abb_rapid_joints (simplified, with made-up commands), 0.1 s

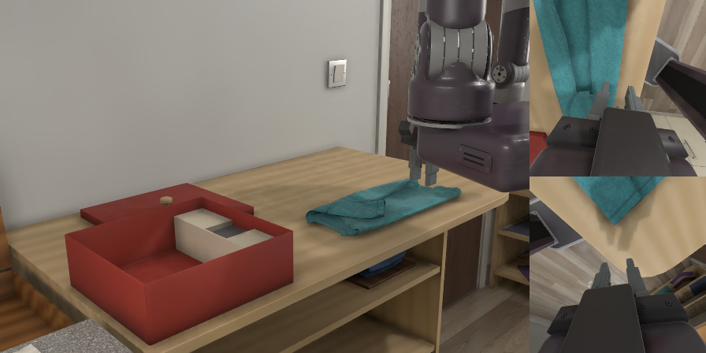R joints -3 25 37 114 -8 -3 -69, 367 -171 81, 13 2 -99, 98 -17 13, 32. L joints -28 6 65 93 2 12 -46, 328 44 88, 6 -4 -100, -95 -30 -5, 31. Torso joints 858. Base. Camera -724 779 456, 91 -32 -28, -33 -94 -2
T_ROB_R: MoveAbsJ [-3.0,24.5,37.3,113.9,-8.3,-3.5,-69.2], v10, fine, tool0;
T_ROB_R: g_MoveTo 31.7;
T_ROB_L: MoveAbsJ [-28.2,5.5,64.6,93.4,2.0,12.1,-46.3], v10, fine, tool0;
T_ROB_L: g_MoveTo 31.3;
Set_torso [858.0];
Set_base [0.0,0.0,0.0];

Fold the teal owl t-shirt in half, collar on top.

T_ROB_R: MoveAbsJ [-3.8,27.8,32.7,115.4,-24.8,-3.6,-44.1], v200, fine, tool0;
T_ROB_L: MoveAbsJ [-27.4,11.5,60.2,87.3,1.1,19.2,-54.6], v300, fine, tool0;
Set_torso [859.7];
